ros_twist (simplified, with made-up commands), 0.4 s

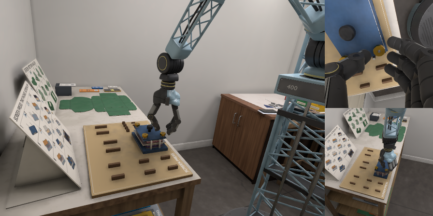R 525 -381 114, 1 0 -100, -83 56 0, 29, tips 0 -27 176, 30 23 178, 0 26 178, -30 23 178. Camera 1022 240 472, -58 -75 -32, -81 58 9

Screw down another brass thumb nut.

twist: {linear: {x: 0.001, y: -0.007, z: 0.030}, angular: {x: -0.01, y: 0.00, z: 1.88}}
gripper: {position: 0.030}
thumb: {thumb_x: 0.000, thumb_y: 0.000, thumb_z: 0.000}
index: {index_x: 0.000, index_y: 0.004, index_z: 0.000}
middle: {middle_x: 0.000, middle_y: 0.000, middle_z: 0.000}
ring: {ring_x: 0.000, ring_y: 0.003, ring_z: 0.000}
